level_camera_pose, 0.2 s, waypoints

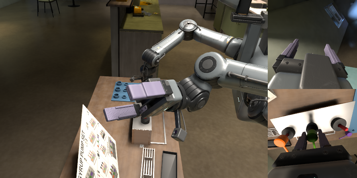R 95 770 1111, 0 100 0, 7 0 100, 40. L -17 258 355, -81 -22 -54, -47 80 38, 94. Base. Camera 1748, 2 53 85, 100 -3 0
R524693528500600500507500600040 L496564339419478446453580538094 B500500500

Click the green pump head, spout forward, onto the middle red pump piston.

R524693528500600500507500600049
